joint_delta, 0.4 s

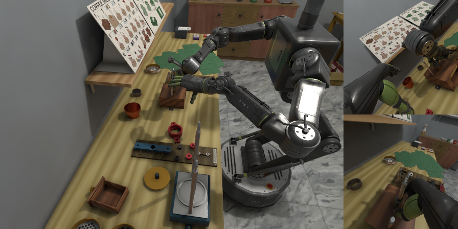R joints 82 -6 -96 60 51 -107 161, 582 -5 114, 41 2 -91, 3 -100 -1, 18, tips 15 23 124, 15 68 125, 7 45 62, -10 42 56, -22 42 51. L joints 45 69 -45 123 50 -37 31, 513 214 219, 44 -24 -87, -77 41 -50, 96, tips 15 12 123, 21 -106 124, 4 -106 125, -13 -107 122, -28 -104 102. Torso joints 357. Base. Camera 455 977 760, 11 -74 -66, -99 -14 0

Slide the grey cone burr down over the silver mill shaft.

R490500497497493507502485t501518496i503482495m500499501r500500500l501499501
